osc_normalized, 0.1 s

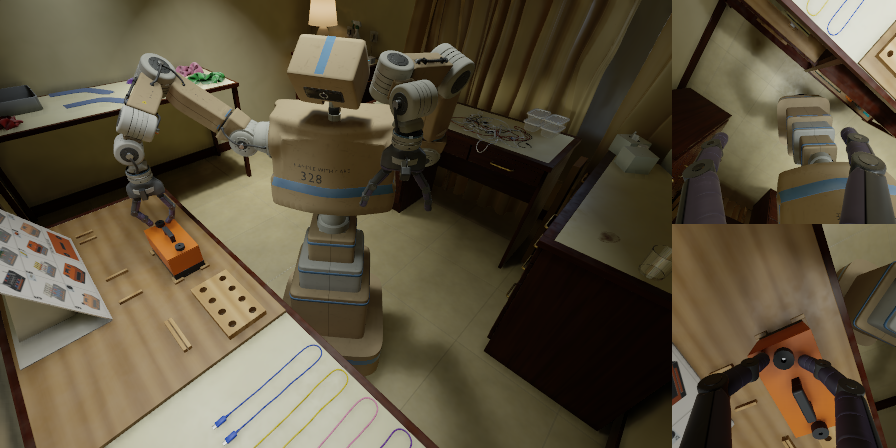R 277 -505 924, -1 0 -100, -39 92 0, 32, tips 0 -25 146, 0 24 147. L 371 173 1113, 0 0 -100, 0 -100 0, 126, tips 0 75 146, 0 -74 147. Base. Camera 995 81 1556, -77 -6 -64, -9 100 2

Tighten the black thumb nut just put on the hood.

[0.000, 0.000, 0.000, 0.001, 0.000, 0.356, 0.49, 0.000, 0.000, 0.000, 0.000, 0.000, 0.000, 0.000, 0.000, 0.000, 0.000, 0.000, 0.000, -1.00, 0.000, 0.000, 0.000, 0.000, 0.000, 0.000, 0.000, 0.000, 0.000]
